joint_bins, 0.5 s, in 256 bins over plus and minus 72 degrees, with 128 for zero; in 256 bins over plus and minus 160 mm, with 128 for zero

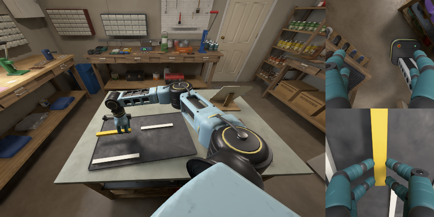R joints 81 38 -93 80 84 -81 81, 544 -201 82, 0 0 -100, 78 -62 0, 16, tips 19 -16 130, 19 17 130, -19 17 130, -19 -15 130. L joints 71 82 -46 108 -84 115 -64, 394 412 303, 0 0 -100, 0 -100 0, 112, tips 19 66 131, 19 -66 131, -19 -66 131, -19 66 131. Torso joints 725. Base. Head -47 42. Camera 111 -60 612, 50 -55 -67, -73 -68 0

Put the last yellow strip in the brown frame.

128 126 128 126 128 128 128 4 128 128 128 128 128 128 128 128 128 128 128 128 128 127 128 126 127 128 126 255 128 128 128 128 128 128 128 128 128 128 128 128 128 102 99 127 128 128
